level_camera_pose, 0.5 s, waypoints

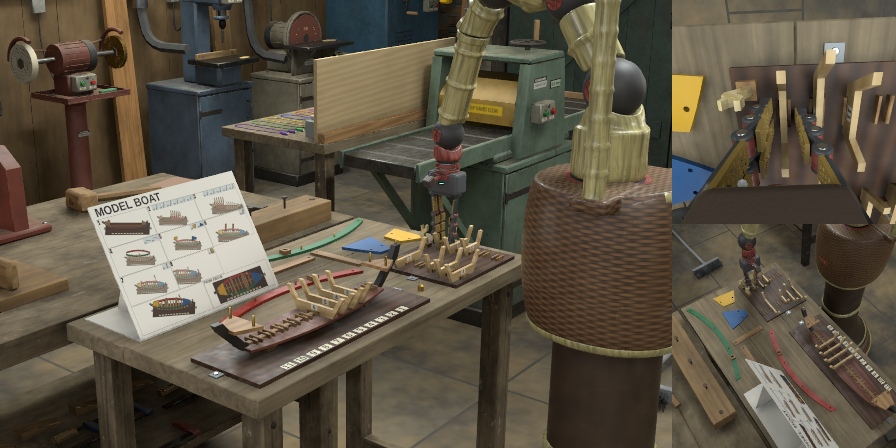R 288 797 2488, 0 100 0, 78 0 -63, 25. Camera 828, 0 29 96, 100 0 0
R572699872500600500578500437025

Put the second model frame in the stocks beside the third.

R572699872500600500578500438000
